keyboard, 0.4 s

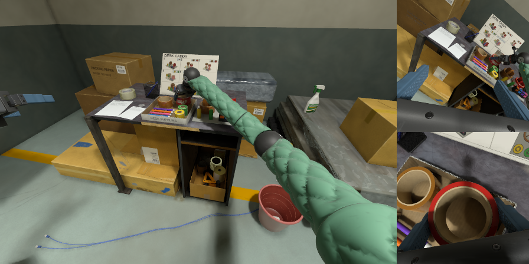R -93 411 942, -29 79 54, 88 0 47, 97. L -457 199 393, 8 38 92, 94 -33 5, 110. Base. Camera 487, 0 59 81, 100 0 0

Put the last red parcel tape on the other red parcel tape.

R> d63 r53 s17 e4 x11 L> d1
